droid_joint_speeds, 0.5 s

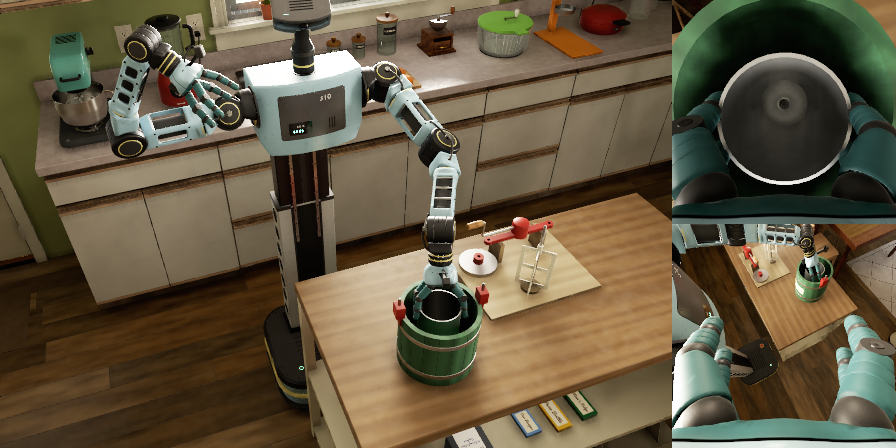R joints 24 83 47 119 -37 102 -92, 258 -264 648, 33 67 -67, 89 -46 -2, 112, tips 19 -66 131, 19 66 131, -19 66 131, -19 -66 131. L joints 65 20 -69 53 -121 64 -76, 670 151 175, 35 -11 -93, -30 -95 0, 107, tips 19 63 130, 19 -60 131, -19 -57 132, -19 58 131. Torso joints 895. Base. Camera 1576 -402 1338, -73 23 -64, 32 95 -3

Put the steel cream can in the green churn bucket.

[0.00, 0.00, 0.00, 0.00, 0.00, 0.00, 0.00, 0.00, 0.000, 0.000, 0.000, 0.000, 0.000, 0.000, 0.000, 0.000, 0.000, 0.000, 0.000, 0.000, 0.01, 0.00, 0.00, 0.00, 0.00, 0.01, 0.00, 0.00, -0.001, 0.070, -0.016, -0.002, -0.118, -0.006, -0.002, -0.116, -0.003, -0.002, 0.110, -0.007, 0.000, 0.000, 0.000, 0.000]
